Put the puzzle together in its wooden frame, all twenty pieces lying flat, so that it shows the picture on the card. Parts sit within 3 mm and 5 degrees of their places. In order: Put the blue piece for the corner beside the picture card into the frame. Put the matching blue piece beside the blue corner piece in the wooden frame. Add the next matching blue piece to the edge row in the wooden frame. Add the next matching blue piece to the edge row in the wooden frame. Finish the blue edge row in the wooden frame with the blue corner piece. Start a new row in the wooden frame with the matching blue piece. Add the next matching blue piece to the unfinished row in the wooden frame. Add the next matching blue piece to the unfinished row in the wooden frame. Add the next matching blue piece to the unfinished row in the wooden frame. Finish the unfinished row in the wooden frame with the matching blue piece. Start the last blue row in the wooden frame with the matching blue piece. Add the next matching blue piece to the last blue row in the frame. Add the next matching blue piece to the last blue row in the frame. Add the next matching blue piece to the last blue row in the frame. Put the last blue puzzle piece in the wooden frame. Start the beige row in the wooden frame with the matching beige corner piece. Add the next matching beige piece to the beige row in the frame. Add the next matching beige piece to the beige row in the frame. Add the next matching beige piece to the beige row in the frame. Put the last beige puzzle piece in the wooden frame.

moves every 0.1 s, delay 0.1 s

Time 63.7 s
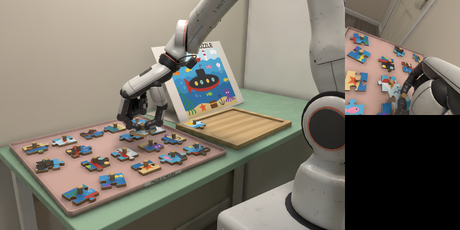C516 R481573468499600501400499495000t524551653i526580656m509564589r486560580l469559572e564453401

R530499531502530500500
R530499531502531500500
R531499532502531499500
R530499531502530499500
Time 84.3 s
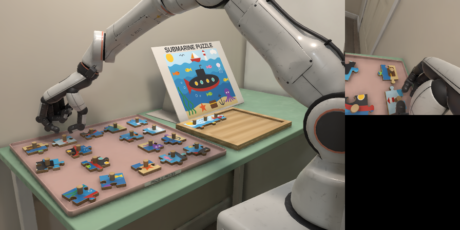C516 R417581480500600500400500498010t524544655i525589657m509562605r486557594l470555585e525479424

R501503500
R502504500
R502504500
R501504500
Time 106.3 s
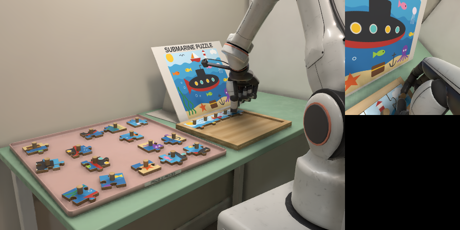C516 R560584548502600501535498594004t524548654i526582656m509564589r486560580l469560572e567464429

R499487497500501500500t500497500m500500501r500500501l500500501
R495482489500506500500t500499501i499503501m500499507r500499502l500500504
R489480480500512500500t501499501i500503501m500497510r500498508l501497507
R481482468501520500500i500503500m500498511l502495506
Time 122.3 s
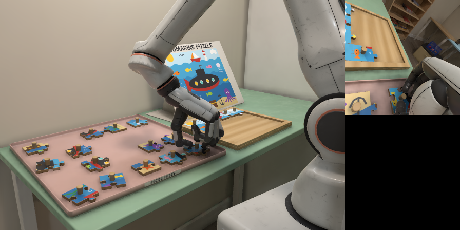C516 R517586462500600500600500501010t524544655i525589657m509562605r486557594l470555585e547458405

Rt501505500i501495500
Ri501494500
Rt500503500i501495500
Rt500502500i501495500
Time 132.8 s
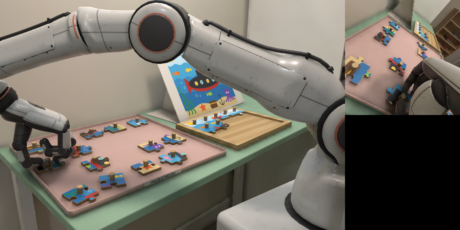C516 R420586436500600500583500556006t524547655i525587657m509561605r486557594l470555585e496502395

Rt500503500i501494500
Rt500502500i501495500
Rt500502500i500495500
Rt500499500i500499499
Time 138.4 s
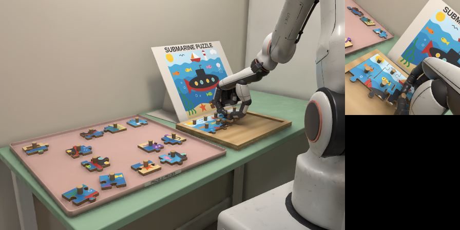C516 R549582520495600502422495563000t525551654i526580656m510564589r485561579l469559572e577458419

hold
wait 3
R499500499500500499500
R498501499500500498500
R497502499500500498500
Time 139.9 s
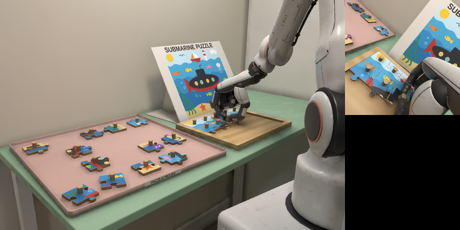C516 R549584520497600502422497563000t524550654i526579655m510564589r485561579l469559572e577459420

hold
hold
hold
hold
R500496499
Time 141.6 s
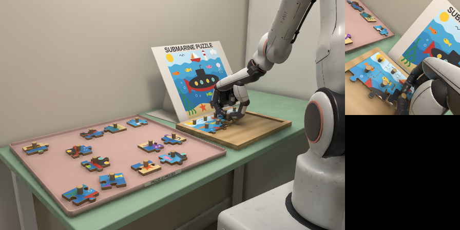C516 R549583520500600505423497563000t525550654i526580656m510564589r485561579l469559572e576457417

R500504499
R500504499
R500504499
R500503500
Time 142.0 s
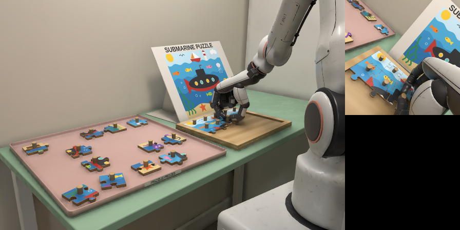C516 R549585520500600505423497564000t525550654i526580656m510564589r485561579l469559572e576458418

hold
hold
hold
R501499499
R501498499500501500500t501504499i501496499
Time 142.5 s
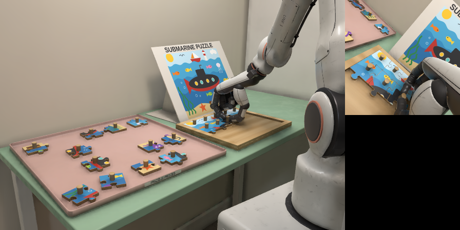C516 R549585520500600505423497563000t524550654i526580656m510564589r485561579l469559572e576458419

Rt500501500i500499500
R500498499t500499500i500500499
Ri500501499
R500498499t500498499i500502499
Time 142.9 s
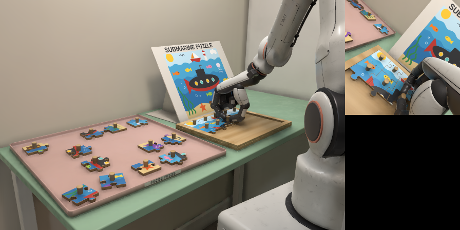C516 R549585520500600505423497564002t524549655i526581657m510564589r485561579l469559572e576458418

R500497499t500498500i500502500
R500496499t500496500i499504500
R500493499
R499489498500499500500t500499500i499503500m500498506r500500504l501498504
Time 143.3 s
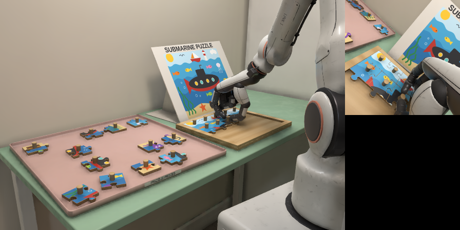C516 R549584520500600505423497564006t524547654i526584656m510564589r485561579l469559572e576457417

R494483491500496500500i500502500m500497510r500498505l500498504
R488480482500493499500t500499500i500503500m499498511r501496506l501497508
R480484470499488499500m499500509r500498507l500499505
R473489460499483499500m500501505r500499506l500500504
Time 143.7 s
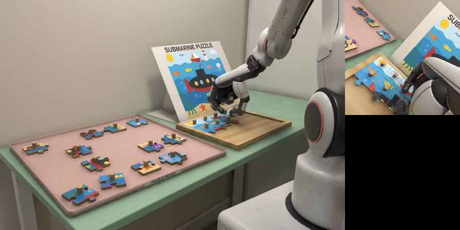C516 R546577516500600505420497560008t524545654i525587656m509561599r486558585l469557578e576455412

R469495454499480499500m500500503r500501505l501500502
R467498452498479499500m500500502r500500503l501500502
R467500451497479500500r500500503l501500502
R466500450497479500500l500500502
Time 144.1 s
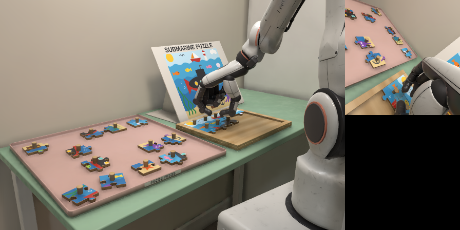C516 R533574498501600505406499535010t524544654i525589656m509561604r486557592l469556582e574453402

R466500450498479500500l500499502
R467500451498478500500
R466501449497478501500
R466501450497479501500l501500500
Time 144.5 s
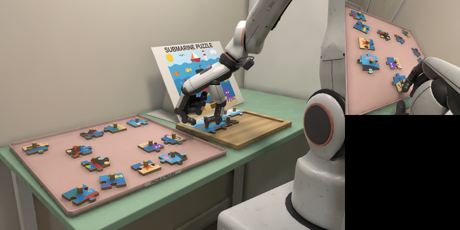C516 R517575474501600504400501500010t524544654i525589656m509562605r486557594l469555585e572451394

R468502452497480501500
R471505457498481500500
R476510465498485501500
R483513475498489501500
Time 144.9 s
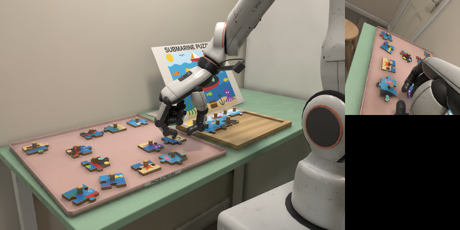C516 R505576456501600503403502474010t524544654i525589656m509562605r486557594l470556585e571451392

R491513486498494501500
R497510495
R500506499
R501502500499500501500
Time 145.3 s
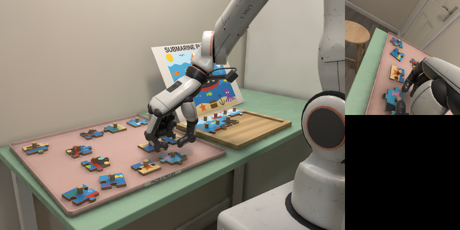C516 R500581449501600501407502464010t524544654i525589656m509562605r486557594l470556585e568451395

hold
hold
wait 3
R501500501
hold
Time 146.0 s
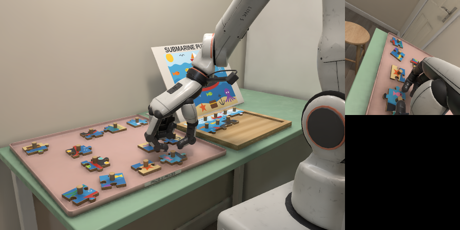C516 R500582449500600500407501464010t524544654i525589656m509562605r486557594l470556585e568452396

hold
hold
R500500500
R500502500
R501504500
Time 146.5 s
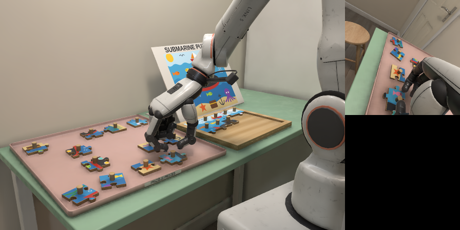C516 R500582449500600500407501464010t524544654i525589656m509562605r486557594l470556585e567452397

R501505500
R501505500
R500505500
R500504500
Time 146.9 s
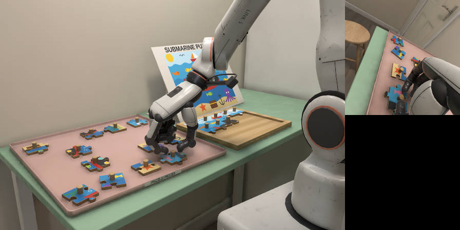C516 R500584449501600500407501464010t524544654i525589656m509562605r486557594l470556585e567452398

R501504500
R501504500
R501503500
R501503500
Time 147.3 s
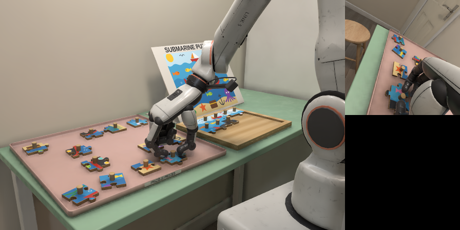C516 R500586449501600500407501464010t524544654i525589656m509562605r486557594l470556585e566452400

R501502500
R500502500
R501499500i499500501
R501499500500500500500
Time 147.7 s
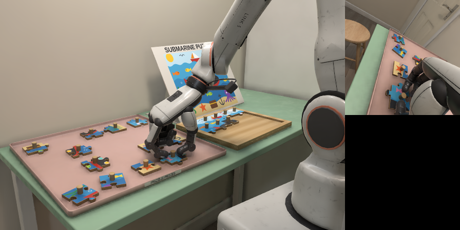C516 R500587449500600500407500464010t524544654i525589656m509562605r486557594l470556585e566453400

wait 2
Ri499501501
hold
R501499499
R500499499500500501500
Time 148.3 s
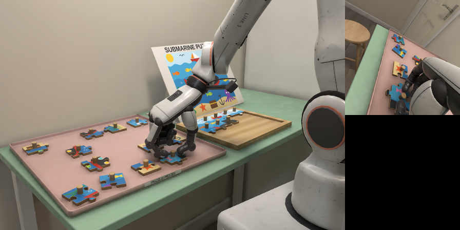C516 R500587449500600500407500464010t524544654i525589656m509562605r486557594l470556585e566453400

R500499500t500505500i500495500
Ri501494500
Ri501494500
Rt500502501i501494500
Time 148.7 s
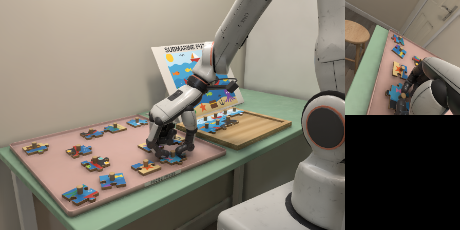C516 R499586449499600500407499464003t524548654i525585657m509562605r486557594l470556585e566453400

Ri500494500
Rt500503500i500494499
Rt500501499i500498499r500500499
Rt501503497i501497497m500500497r500500497l500500497
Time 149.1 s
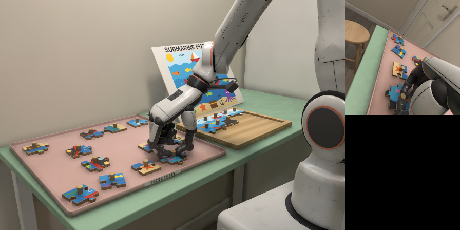C516 R499586449499600500407499464000t524549655i526580658m509561605r486557594l470556585e566452400

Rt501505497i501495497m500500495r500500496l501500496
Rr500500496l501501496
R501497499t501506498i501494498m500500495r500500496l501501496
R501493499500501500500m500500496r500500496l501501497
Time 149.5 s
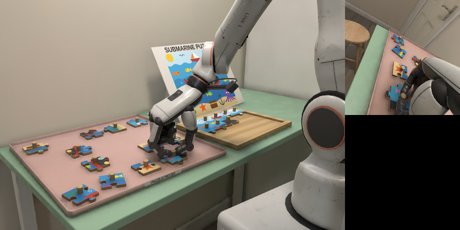C516 R499586449499600500407499464000t525550654i526579656m509562599r486557589l470556579e566452400

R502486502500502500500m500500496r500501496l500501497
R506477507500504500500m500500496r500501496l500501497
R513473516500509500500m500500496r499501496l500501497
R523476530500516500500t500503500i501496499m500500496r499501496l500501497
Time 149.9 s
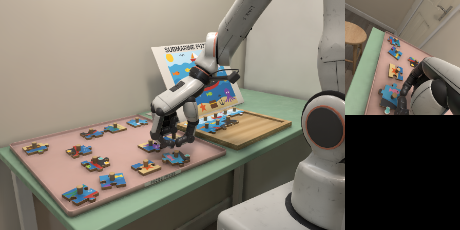C516 R501579451499600500405499469000t525554652i527575655m509562594r486558584l470558576e569452396

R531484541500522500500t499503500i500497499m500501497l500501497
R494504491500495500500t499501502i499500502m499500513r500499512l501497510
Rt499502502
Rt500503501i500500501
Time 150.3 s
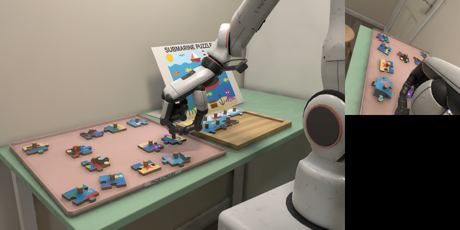C516 R504576455498600499403498475000t525556654i526575657m509561599r486557589l470556580e571451393

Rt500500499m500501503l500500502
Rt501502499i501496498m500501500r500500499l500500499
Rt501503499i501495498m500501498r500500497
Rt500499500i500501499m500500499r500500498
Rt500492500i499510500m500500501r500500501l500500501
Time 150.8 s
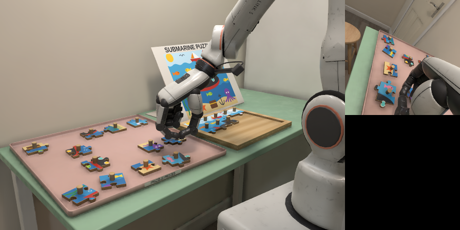C516 R504576455499600501403499474000t525557654i527574657m509562604r486557592l470555583e571451393

Rt500488501i498514500m500500502r500500502
Rt500490500i498512500m500500502
R500499500499500499500
R500498500
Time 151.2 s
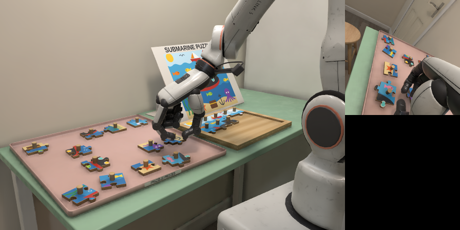C516 R504576454499600500403499474009t525545655i525588656m509562605r486557594l469555584e571451393

hold
hold
hold
R500500497500499500500
R500501494500498500500
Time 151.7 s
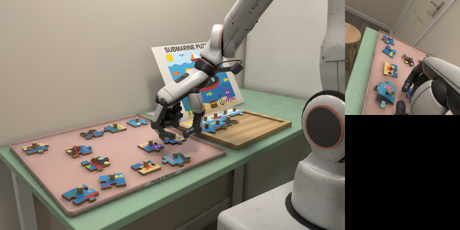C516 R503576454500600500403500474010t524544654i525589656m509562606r486557594l469555584e570451393

R498504490500496500500
R497507487500494500500
R497509486500494500500
R497509487500495500500
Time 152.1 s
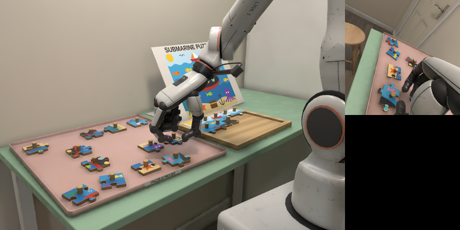C516 R502578450500600500405500467010t524544654i525589656m509562606r486557594l469555584e570451393

R498508491500496501500
R500505497
R501502500
hold
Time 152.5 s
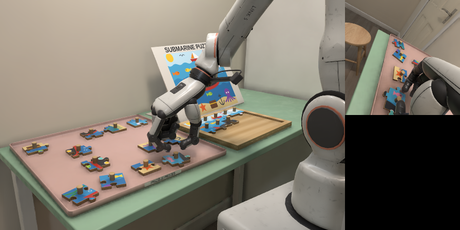C516 R502581447500600500407500463010t524544654i525589656m509562606r486557594l469555584e569451394

hold
hold
R501502500
R501504500
R500505500
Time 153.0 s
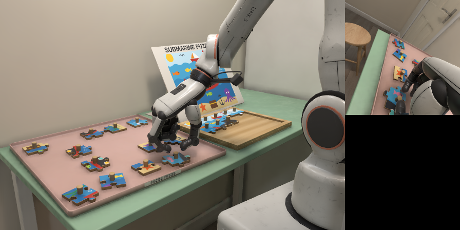C516 R502582447500600500407500463010t524544654i525589656m509562606r486557594l469555584e569451395

R500505500
R501505500
R501505500
R501505500
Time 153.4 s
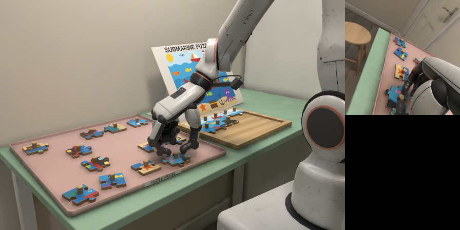C516 R502585447500600500407500463010t524544654i525589656m509562606r486557594l469555584e568452397

R501505499
R500504499
R500502500
R501502500
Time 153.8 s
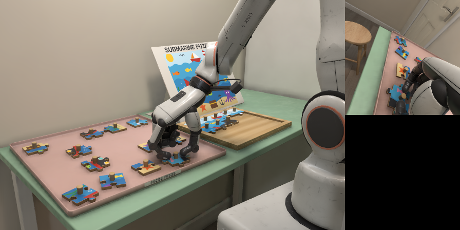C516 R501587447500600500407499463010t524544654i525589656m509562606r486557594l469555584e567452398

R501502500
R501499500i500500501
hold
hold
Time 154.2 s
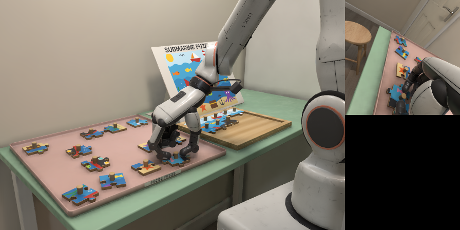C516 R501587447499600500407499463010t524544654i525589656m509562606r486557594l469555584e567452398

hold
hold
Ri499500500
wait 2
R501499500500500499500t500502500i500498500
Rt500505500i501495500
hold
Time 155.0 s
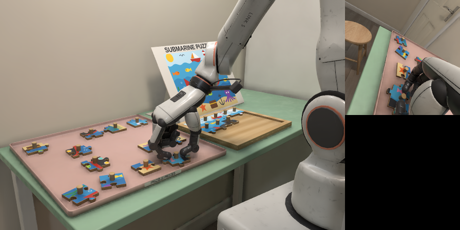C516 R502587447500600500407500463009t525545654i525588657m509562605r486557594l469555584e567452398

Rt500503500i501495500
Rt500502500i500495500
Rt500502500i500495500
Rt500503500i500495500
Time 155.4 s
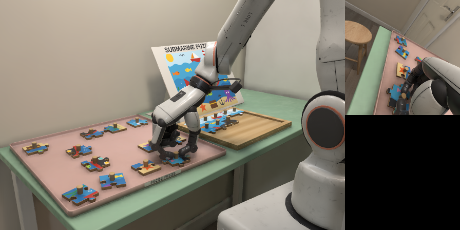C516 R502587447500600500407500463001t525549654i526582657m509562605r486557594l469555584e567452398

Rt500500499i500499499
Rt500502498i500498498m500500497r500500498l501501498
Rt501505498i501495497m500499495r500500496l501501496
Rm500500495r500500496
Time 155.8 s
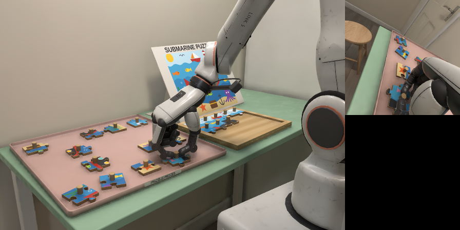C516 R502587447500600500407500463000t525550654i526580656m509561602r486557591l470556582e567452398

R501495500t501505498i501495498m500500495r500500496l501501496
R501490500t500505498i501495498m500500495r500500496l501501497
R503481504500502500500m500500496r500501496l501501497
R507474510500505500500m500500496r500501496l500501497
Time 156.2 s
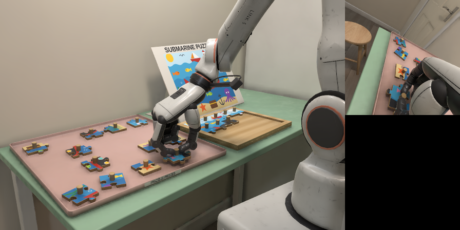C516 R502582448500600500407500464000t524551654i526580656m509561596r486557586l470557578e569451395

R516474523500511500500m500500496r500501496l500501497
R526480536500517500500m500500496r500501496l500501497
R532489545500521501500
R535496549500524500500m500502498r499502498l500501498
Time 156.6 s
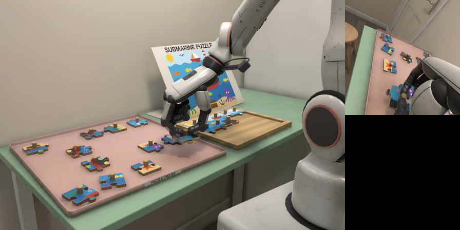C516 R512574462499600500401499487000t524551654i526580656m509562591r486558582l470559574e573451391

R536499551500525499500
R537500552501525500500
R536500552502525500500m500501499r500502498l500500499
R536501551502525499500
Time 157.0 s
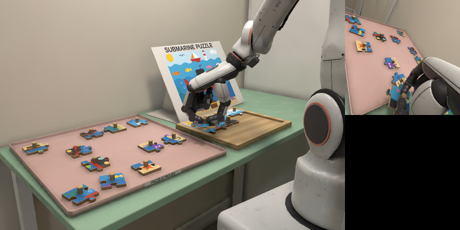C516 R526573481498600500402498520000t524551654i526580656m509564590r486560580l469559573e573451395

R536500551501524499500
R537500552501525500500
R536500551502525500500
R536500550502525499500
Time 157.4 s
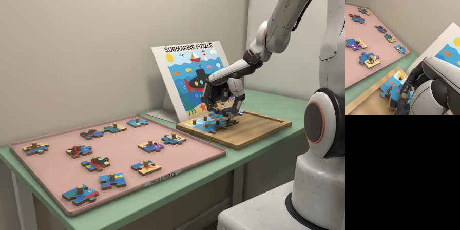C516 R541573504497600500416497554000t524551654i526580656m509564589r486561579l469559572e575453403

R534502548501524499500
R533505547501523500500
R526512536502518500500
R519517526502513499500
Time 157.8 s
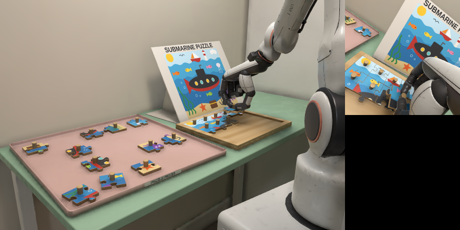C516 R557576526496600500442497581000t524551654i526580656m509564589r486561579l469559572e578456415

R510516514502508499500
R503512505
R500507500
hold
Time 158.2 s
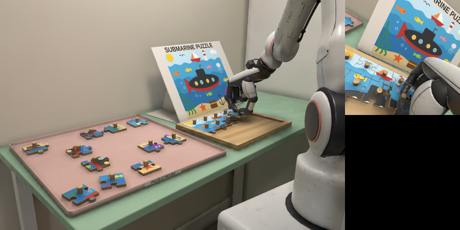C516 R559582529496600501447497585000t524551654i526580656m509564589r486561579l469559572e578458419

R500499499501500499500
R500499499
hold
hold
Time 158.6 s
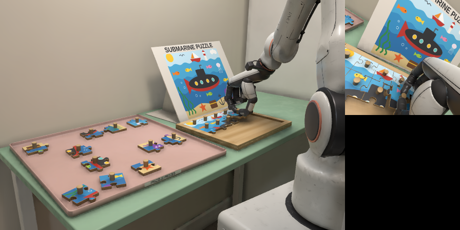C516 R559582529497600502447497585000t524551654i526580656m509564589r486561579l469559572e578458419

hold
Rt502505499
R500499499
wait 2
R500500499
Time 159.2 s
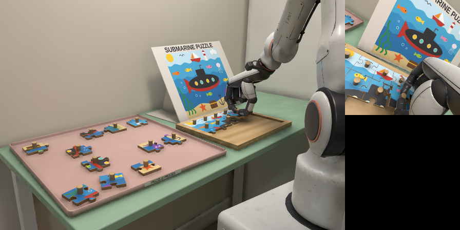C516 R559582529497600502447497585000t525551654i526580656m509564589r486561579l469559572e578458419

R499501498500499501500
R499502498500498501500
R500502499500499501500
R500502499
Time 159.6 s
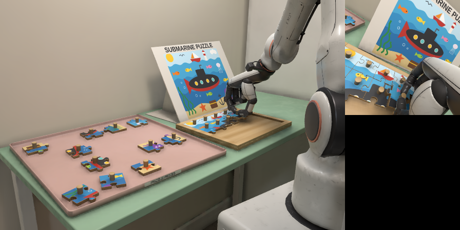C516 R559582529496600502446496584000t525551654i526580656m509564589r486561579l469559572e578458419

R500504499
R500505499
R500505499
R500503499
